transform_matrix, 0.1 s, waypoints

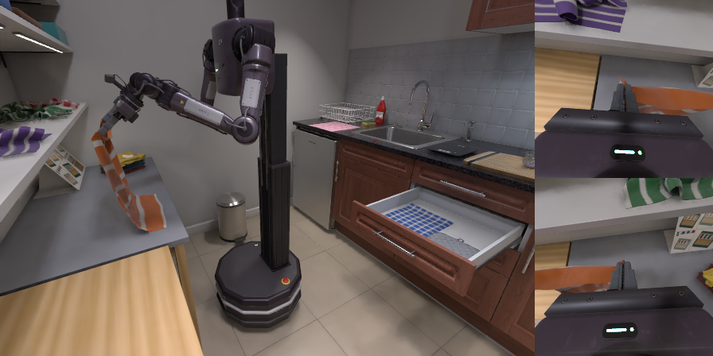R 597 -168 1180, 76 2 -65, 0 -100 -3, 2. L 597 116 1181, 76 -2 -65, 0 -100 3, 2. Base. Camera 520 1111 1356, -43 -81 -39, -88 48 -2
right matrix: 0.650 -0.001 0.760 0.597 -0.024 -1.000 0.019 -0.168 0.760 -0.031 -0.649 1.180; gripper: 0.002
left matrix: 0.650 -0.003 0.760 0.597 0.024 -0.999 -0.024 0.116 0.759 0.033 -0.650 1.181; gripper: 0.002
base: 0.000 0.000 0.000

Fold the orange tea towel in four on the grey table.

right matrix: 0.621 0.000 0.784 0.616 -0.031 -0.999 0.025 -0.168 0.783 -0.040 -0.621 1.158; gripper: 0.000
left matrix: 0.623 -0.004 0.782 0.617 0.023 -0.999 -0.024 0.115 0.782 0.033 -0.623 1.159; gripper: 0.001
